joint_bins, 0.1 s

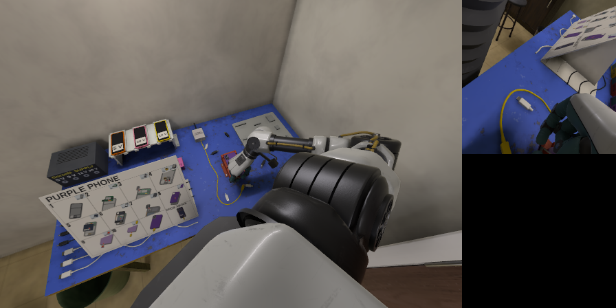R joints -29 60 115 85 -57 -63, 248 -334 48, -6 -1 -100, 32 95 -3, 2, tips 18 34 106, 19 58 108, 6 45 63, -10 43 56, -22 42 51. Torso joints 444. Base. Head -47 55. Camera 39 -58 736, 39 -41 -82, -73 -68 0

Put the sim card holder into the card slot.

130 122 126 124 124 126 1 128 128 128 128 128 128 128 128 128 128 128 128 128 128 128 128 128 128 128 128 128
